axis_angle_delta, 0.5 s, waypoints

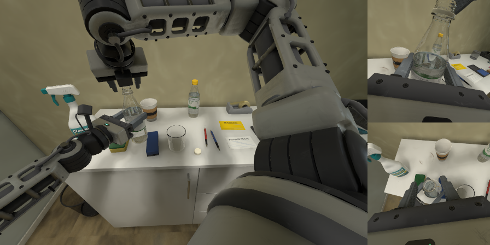R 477 -219 300, 62 -25 -74, -38 -93 0, 53. L 484 -229 193, 26 -96 0, -96 -26 0, 62. Camera 99 -64 444, 54 -58 -61, -73 -68 0

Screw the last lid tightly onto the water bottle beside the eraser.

right position: -2.7 -0.7 2.0; rotation: 0.12 0.50 0.86 9.4
left position: -0.1 0.0 0.2; rotation: -0.56 -0.63 -0.54 0.1; gripper: 5.3
